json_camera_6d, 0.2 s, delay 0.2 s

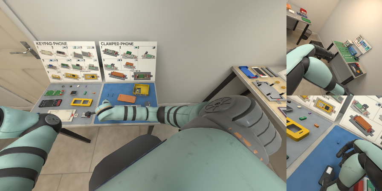R -255 89 622, -40 53 75, -1 -82 57, 33, tips 13 8 92, 13 71 93, 5 36 62. L -598 73 47, -94 -16 29, 26 -89 37, 81, tips 13 10 103, 18 -89 104, 3 -89 105. Base. Head -31 53. Camera 1459, 2 -57 -82
{"right": {"position": [-0.255, 0.089, 0.622], "rotation": [-0.918, -0.220, -0.331, -0.011, -0.819, 0.574], "gripper": 0.033, "thumb": [0.013, 0.008, 0.092], "index": [0.013, 0.071, 0.093], "middle": [0.005, 0.036, 0.062]}, "left": {"position": [-0.598, 0.073, 0.047], "rotation": [-0.202, -0.426, -0.882, 0.263, -0.891, 0.370], "gripper": 0.081, "thumb": [0.013, 0.010, 0.103], "index": [0.018, -0.089, 0.104], "middle": [0.003, -0.089, 0.105]}, "base": [0.000, 0.000, 0.000], "head": [-0.538, 0.924]}

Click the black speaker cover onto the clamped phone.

{"right": {"position": [-0.256, 0.100, 0.640], "rotation": [-0.918, -0.219, -0.331, -0.012, -0.819, 0.573], "gripper": 0.033, "thumb": [0.013, 0.008, 0.092], "index": [0.012, 0.071, 0.093], "middle": [0.005, 0.037, 0.062]}, "left": {"position": [-0.598, 0.073, 0.047], "rotation": [-0.202, -0.426, -0.882, 0.263, -0.891, 0.371], "gripper": 0.081, "thumb": [0.013, 0.010, 0.103], "index": [0.018, -0.089, 0.104], "middle": [0.003, -0.089, 0.105]}, "base": [0.000, 0.000, 0.000], "head": [-0.538, 0.924]}
